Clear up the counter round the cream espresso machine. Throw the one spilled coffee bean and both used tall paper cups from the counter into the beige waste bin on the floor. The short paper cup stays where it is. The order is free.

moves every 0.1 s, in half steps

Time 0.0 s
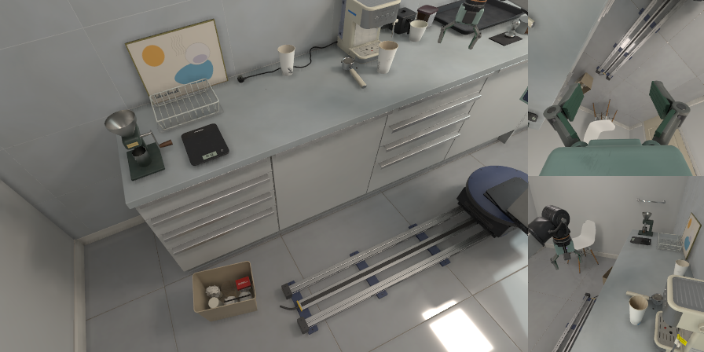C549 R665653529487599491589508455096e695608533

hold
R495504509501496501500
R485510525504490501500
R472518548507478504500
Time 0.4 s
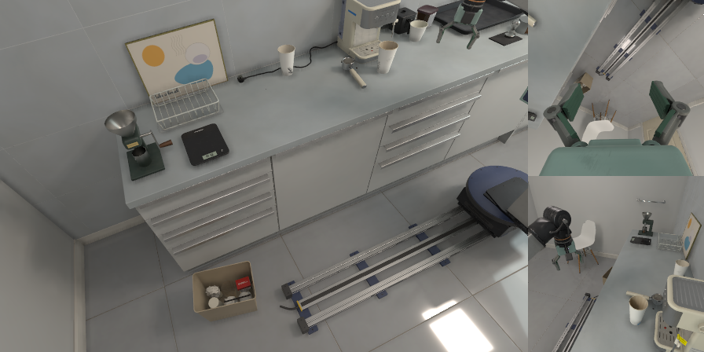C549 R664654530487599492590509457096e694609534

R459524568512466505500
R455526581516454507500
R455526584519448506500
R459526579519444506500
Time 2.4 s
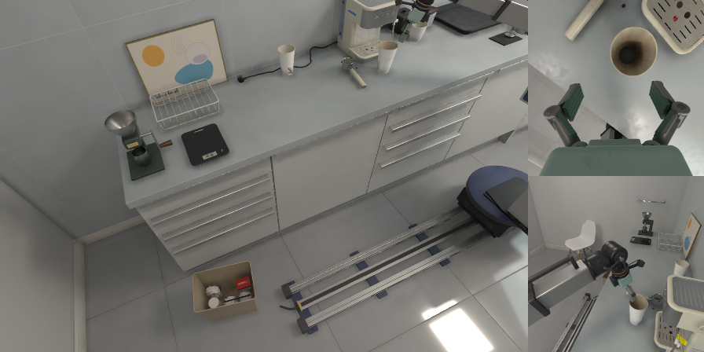C549 R639674596469594511538502592096e680627580

R490520581507494501500
R495514553
hold
R499502510
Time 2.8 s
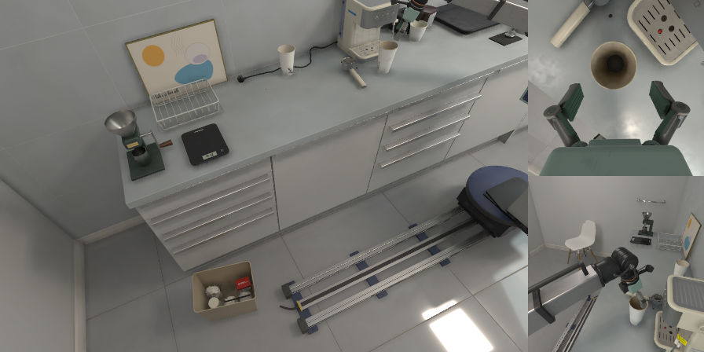C549 R638676605468594512537500593096e679629589

hold
hold
hold
R489516500
R479534502
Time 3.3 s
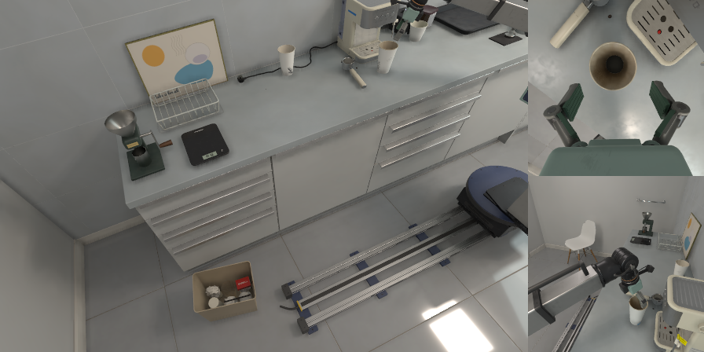C549 R638676605468594513537500593096e678630589

R469558504
R463570507
R468572508
R473564508
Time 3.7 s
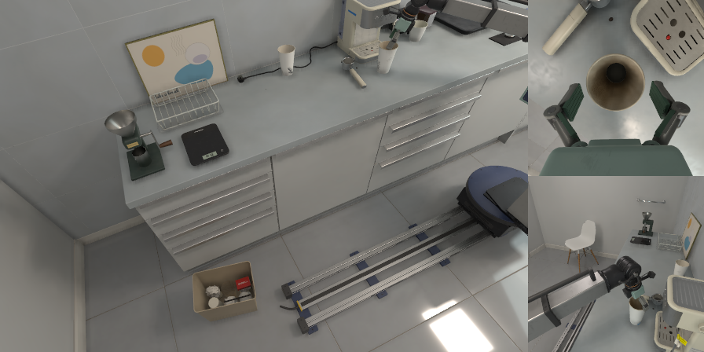C549 R632688606469594513537500593096e673638590

R480556506
R485546505
R490530505
R494514503
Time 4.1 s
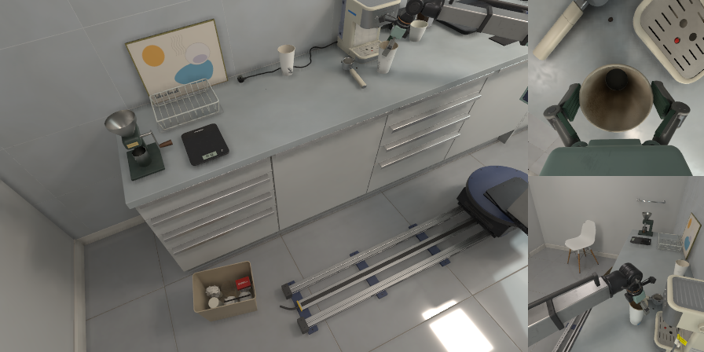C549 R629695607469594513537500593096e670646591

hold
R500502500500500500470
hold
hold
hold
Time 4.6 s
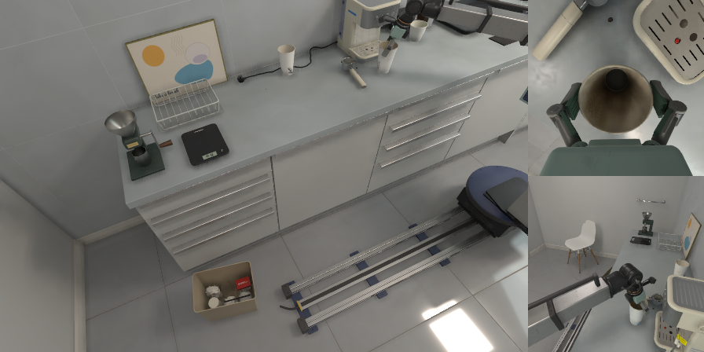C549 R629696607469594513537500593084e670646591

hold
hold
R500502500
R499492501
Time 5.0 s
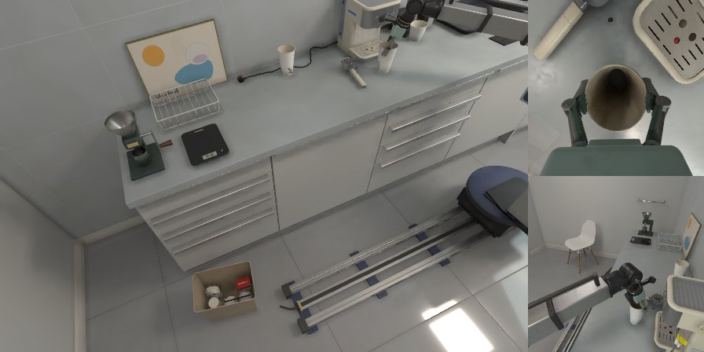C549 R630695607469594513537500593070e670646591

R499478501
R499456501
R500436500
R500426500
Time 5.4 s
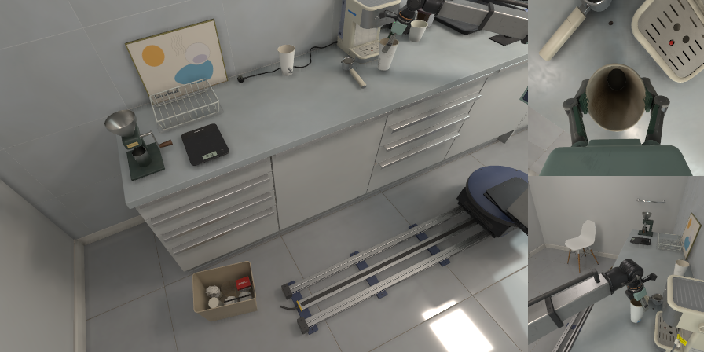C549 R629689607469594513537500593069e670641591

R500428500
R500438500
R500454500
R500472500
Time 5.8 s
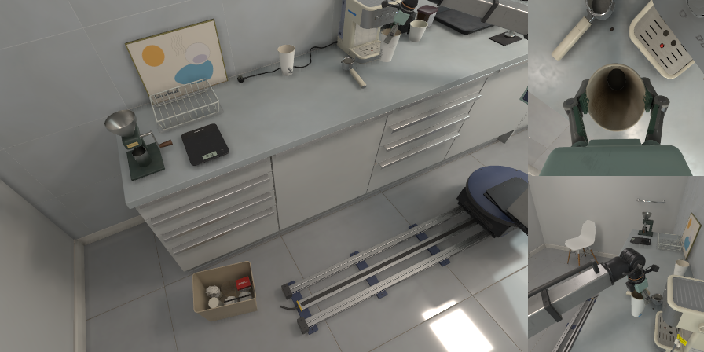C549 R629678607469594513537500593068e670631591

hold
hold
hold
hold
B500502502
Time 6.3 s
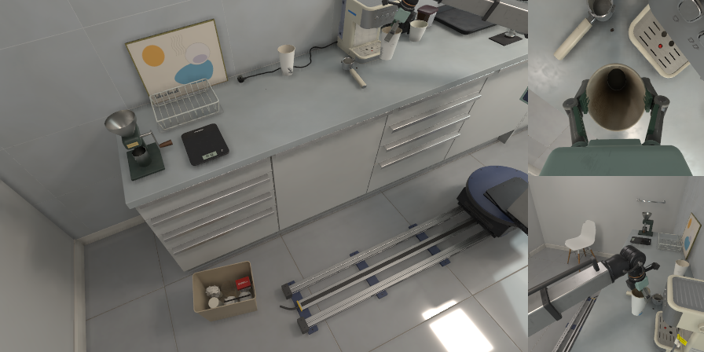C549 R629677607469594513537500593068e670630591

B500506505
B500511509
B500516512
B500520516
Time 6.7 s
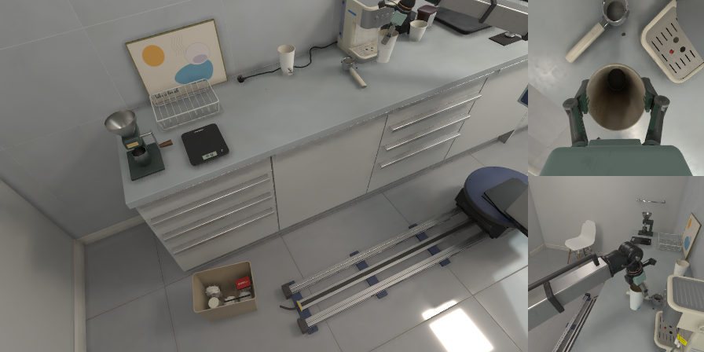C549 R623677600468594512534500594068e665630586

B500525520
B501529523
B502534526
B502538529
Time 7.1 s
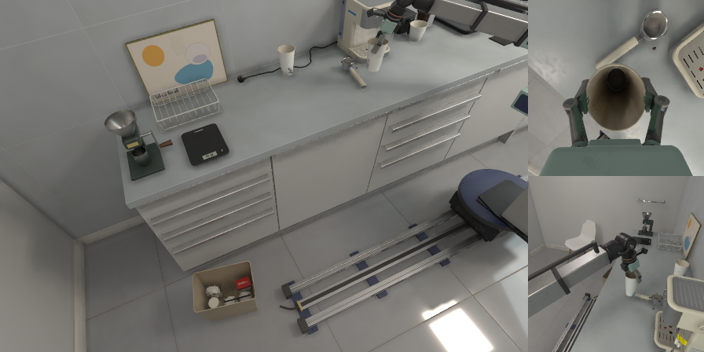C549 R608677584468594510529500596068e650630571

B503543533
B505547536
B507551538
B508554540
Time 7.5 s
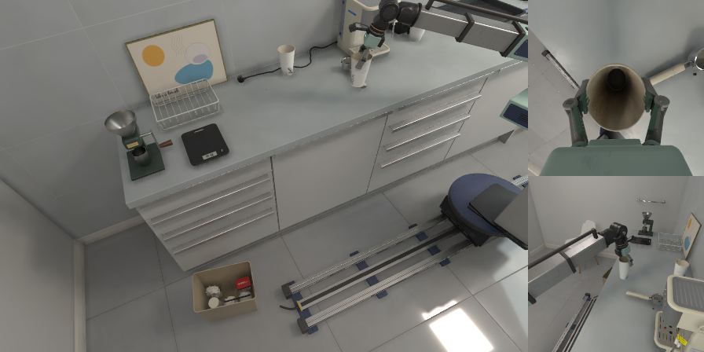C549 R581677551467594506518500598068e627630547

B510558543
B513561546
B516564547
B519567549
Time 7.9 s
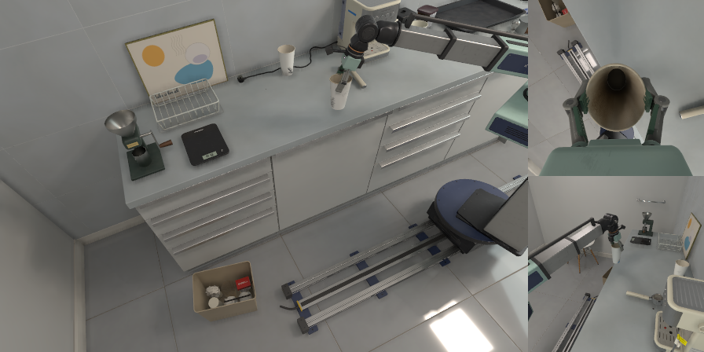C549 R553677512466594502505500600068e600630514

B522569550
B525570552
B528570552
B532570553
